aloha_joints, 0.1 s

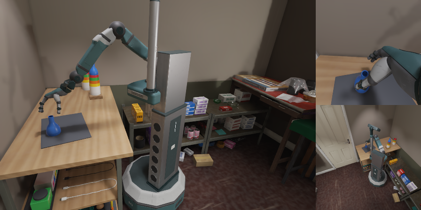R joints -69 43 99 -9 44, 269 631 951, -29 41 -87, 82 58 0, 86, tips 15 -4 124, 21 97 126, 4 98 125. Torso joints 679. Base. Camera -735 936 1403, 57 -72 -40, -76 -64 6
[-1.199, 0.757, 1.733, -0.155, 0.763, 0.90, 0.015, -0.004, 0.124, 0.021, 0.097, 0.126, 0.004, 0.098, 0.125, 0.679, 0.000, 0.000, 0.000]

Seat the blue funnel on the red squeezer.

[-1.200, 0.803, 1.721, -0.188, 0.764, 0.67, 0.015, 0.009, 0.124, 0.021, 0.087, 0.125, 0.004, 0.086, 0.125, 0.678, 0.000, 0.000, 0.000]
